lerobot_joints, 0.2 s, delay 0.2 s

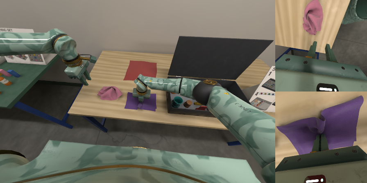R joints 71 4 -100 68 -134 84 48, 456 9 14, 1 0 -100, -4 -100 0, 4. L joints 117 59 -124 109 -109 86 -70, 440 316 220, 0 0 -100, -100 3 0, 30. Torso joints 380. Base. Head 5 55. Camera 123 6 606, 57 5 -82, 9 -100 0
{"right_j1.pos": 70.5, "right_j2.pos": 3.7, "right_j3.pos": -100.0, "right_j4.pos": 67.8, "right_j5.pos": -134.3, "right_j6.pos": 84.0, "right_j7.pos": 48.0, "right_grip.pos": 3, "left_j1.pos": 116.6, "left_j2.pos": 58.6, "left_j3.pos": -123.5, "left_j4.pos": 109.0, "left_j5.pos": -109.0, "left_j6.pos": 86.0, "left_j7.pos": -70.2, "left_grip.pos": 27, "t1.pos": 380.0, "forward.pos": 0.0, "left.pos": 0.0, "turn_left.pos": 0.0, "pan.pos": 4.9, "tilt.pos": 55.0}

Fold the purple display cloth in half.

{"right_j1.pos": 71.5, "right_j2.pos": 4.2, "right_j3.pos": -99.9, "right_j4.pos": 69.2, "right_j5.pos": -134.0, "right_j6.pos": 85.1, "right_j7.pos": 48.1, "right_grip.pos": 0, "left_j1.pos": 116.7, "left_j2.pos": 58.6, "left_j3.pos": -123.5, "left_j4.pos": 109.1, "left_j5.pos": -109.1, "left_j6.pos": 86.0, "left_j7.pos": -70.2, "left_grip.pos": 27, "t1.pos": 379.8, "forward.pos": 0.0, "left.pos": 0.1, "turn_left.pos": 0.0, "pan.pos": 4.8, "tilt.pos": 55.0}
